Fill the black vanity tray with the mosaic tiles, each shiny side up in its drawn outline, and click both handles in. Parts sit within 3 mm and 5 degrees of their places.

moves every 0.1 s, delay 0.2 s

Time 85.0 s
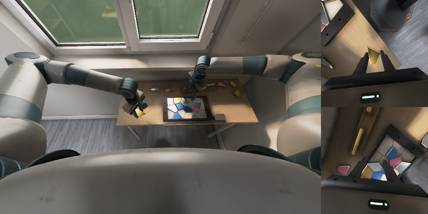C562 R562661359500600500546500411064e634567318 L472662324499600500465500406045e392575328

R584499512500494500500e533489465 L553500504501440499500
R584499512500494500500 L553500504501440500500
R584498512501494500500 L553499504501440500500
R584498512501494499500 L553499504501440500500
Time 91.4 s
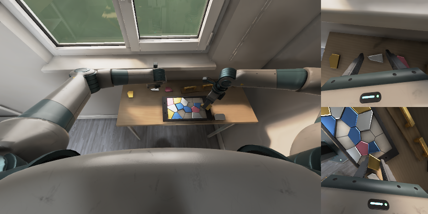C562 R574662337500600500555500584045e644564307 L489667386485587547595500530085e419593331

R441502471500462501500e455510540
R457504479500472501500e465511528 L500499499
R473506487500482500500e476510518
R487507492e487507509
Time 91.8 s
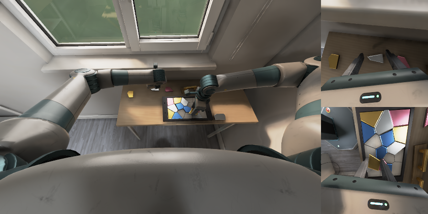C562 R553663327500600500508500600045e631567321 L490667385485587547595500530085e419593331

R495506496
R498504498
hold
hold
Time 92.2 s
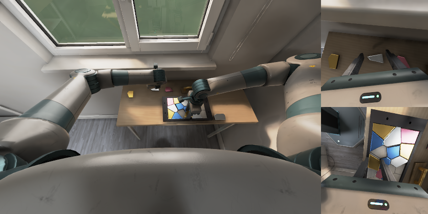C562 R548665324500600500497500600045e627569323 L490667386485587547595500530085e419594331

hold
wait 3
R500502499 L498504499
R500506500 L497510499
R500509499 L497515499
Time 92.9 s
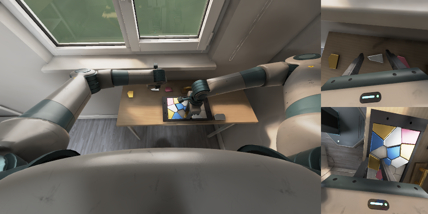C562 R548666325500600500497500600045e627570323 L490667386485587547595500530085e419594331

R500509499 L498515499
R500507499 L499512499
R500504500 L499508499
R499502499
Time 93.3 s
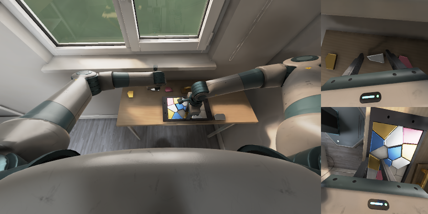C562 R548669324500600500497500600045e627572322 L489672386485587547595500530085e420596330

R499500499500500500510 L500501499500500500460
R499500499 L500500499500500500460
L500499499500500500460
L499499499500500500490
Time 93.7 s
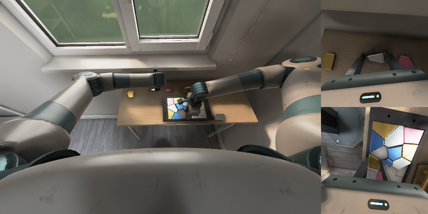C562 R548670325500600500497500600055e627572322 L489674386484587547595501530065e420597330

L499498499500500500490
R499496499 L499490499500500500490
R500492499 L500480499500501500500
R503488499500497500500 L503468498500503500500
R509486499500493500532 L509462495500506500500
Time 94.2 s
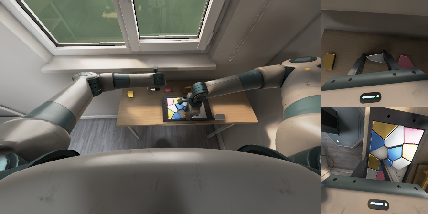C562 R548669325500600500497500600055e627572322 L489672386484587547595501530065e419596330

R523488498500482500500 L526465488500515500500e502480510
R538491498500470500500 L545473482500525500500e509482510
R554495497500458500500 L562484475500535500500e516487509
R563498497500451500500 L573492470500541500500e520491508
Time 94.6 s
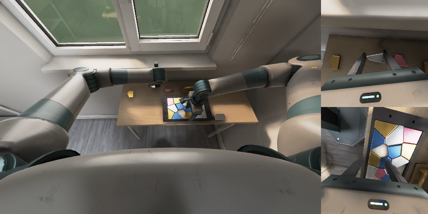C562 R553665325500600500485500599087e633567319 L494661384490587549598500520065e420590333

R567499497500448500500 L578497467500544499500e523492508
R567499497500447499500e539471455 L578499466500545499500e526492508
R566499497500448499500e534471456 L576499466500545499500e528491507
R565499497500449499500e530475456 L574499466499544499500e531489507
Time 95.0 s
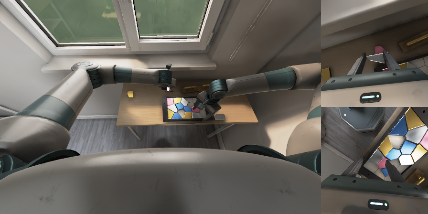C562 R573665324499600500436500577087e648557304 L518658375512587548597501475065e427586336

R562499497500450499500e529485452 L574498465499544499500e535487507
R559501497500453499500e527499448 L577499462499546499500e542486507
R549502497500460499500e522508453 L580498461500547499500e549484506
R535504497500472499500e514510467 L581498459500548499500e556482504
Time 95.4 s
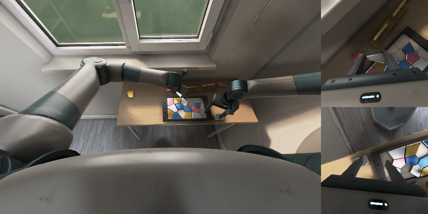C562 R594665324499600500404499528087e658552288 L543659364534587536572501431065e439583338

R520504498500483499500e507508482 L577499461500547499500
R509504499e503507492 L570503464500543499500
R502503500e501505498 L556507471500535499500
Re500507499 L538511480500524499500
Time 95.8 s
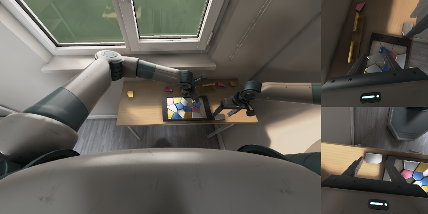C562 R605666323500600500400500498087e661554279 L566659352546587516532501405065e452578340

R499500499 L521512488500514499500
L509512494
L502510497
L500507498
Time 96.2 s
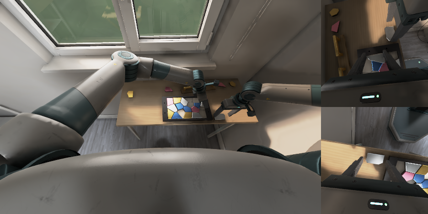C562 R606667323500600499400500496087e662556278 L581662345549587500500500400065e466578337

hold
hold
hold
hold
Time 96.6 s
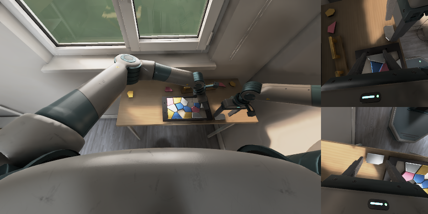C562 R606667323500600500400500496087e662556278 L582665344550587499498500400065e468581336

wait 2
R498504499 L499501499
R498510499500501500500 L498504500
R498514499 L498506500
R499515499 L499506500
R499512499 L499505499
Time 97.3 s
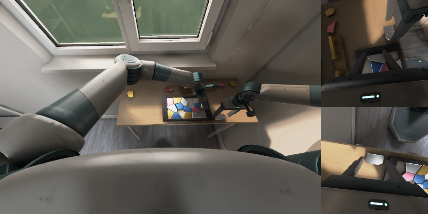C562 R605669323500600499400500496087e661557279 L582666344550587499498500400065e468581336

R499508498
hold
R499501499500500500460 L499499499500500500510
R499499499500500500460 L499499499
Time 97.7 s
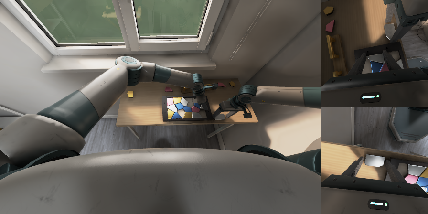C562 R605674323500600499400500497087e661558281 L582668344550587499498500400065e468582335

R499499499500500500460
R499499499500500500490
R499498499500500500490 L499498499
R499491499500500500490 L499493499
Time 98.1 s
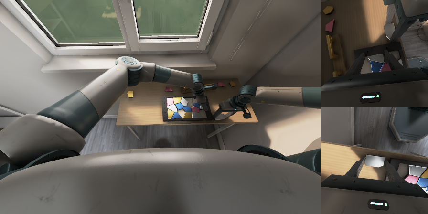C562 R605674323500600499400500497075e661558281 L582668345550587499498500400075e468583335

R499483500 L498487499
R499473500501502500500 L495480501500501501500
R497468502500507500500 L489477503500504503495
R492472505500518500500 L473480511501511508500
R488481510500529500500 L455487520502518514500
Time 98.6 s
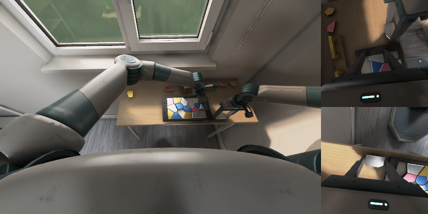C562 R605668323500600500400500498075e662556278 L581664345549587499497500400075e467579337

R483490514500541500500e492499520 L437494531504525519500
R480496517500549500500 L425498538505530523500
R478498519500553500500 L419500542508533524500
R478499519500555500500 L417500544510534525500
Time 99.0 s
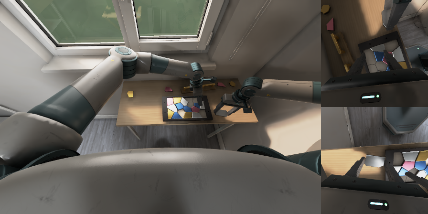C562 R602663326500600500403500525075e661556280 L570661351537593494481501402070e464573339

R478499519500556500500 L416499545513534524500
R478498520501556500500e486505526 L417499547516533523500
R478498519501556500500 L423502545516531520500
R478498520501556500500 L433505540516527517500
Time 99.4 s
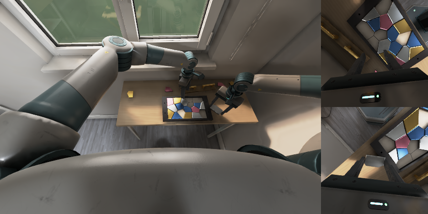C562 R596662333500600499436501577075e657558288 L543661365509600496445501416070e461565341

R478499520501556500500 L451509529512520512500
R478499520501556501500 L470512517508512507500
R478499520501556500500e484508523 L485512508504506504500
R478499520500556500500e483509523 L494511503
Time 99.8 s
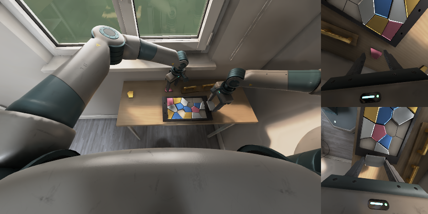C562 R588663340500600500503500600075e652561298 L520664379490598514420501440070e454560343

R478499519500556500500e482509523 L498508500
R478499519500556500500e483509521
R478499519501556500500e482508521
R478498519501555500500
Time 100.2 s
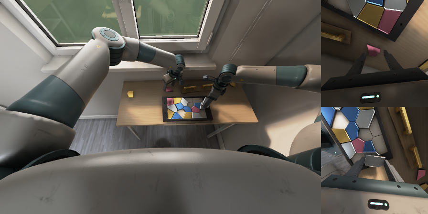C562 R581663347500600500563500578075e646564305 L517667381488598517418500442070e454562342

R480500518501551500500
R482502515500545500500
R487505511500532500500
R492506507501520500500 L499499499
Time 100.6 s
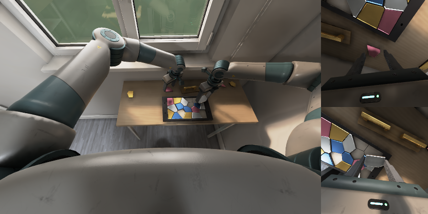C562 R574663354500600500596500527075e641567311 L517667381488598517418500442070e455562342

R496507503501510500500
R498505500
R499503499
hold
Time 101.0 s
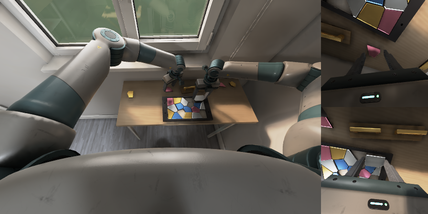C562 R572665356500600501600500504075e639569312 L517667381488598517418500442070e455562342

R499500499
hold
hold
hold
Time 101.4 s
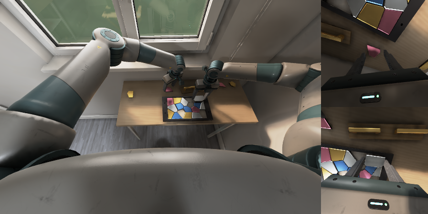C562 R572666356500600501600500503075e639569312 L517667381488598517418500442070e455562342

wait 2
R499502498500501500500 L499504499
R500505498 L499509499
R500508498 L499514499
R500509498 L499515499
R499508498 L499512499
